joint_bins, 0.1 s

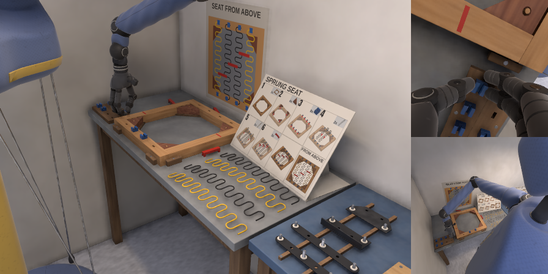R joints 80 15 -116 105 -64 -17 0, 584 32 41, 0 0 -100, -100 3 0, 14, tips 0 -19 176, 15 16 177, -15 19 178. Torso joints 890. Base. Camera -541 -1128 696, 75 49 -45, 55 -84 0

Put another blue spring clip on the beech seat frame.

131 129 129 131 127 130 130 1 128 128 128 128 128 128 128 128 128 129 128 128 128
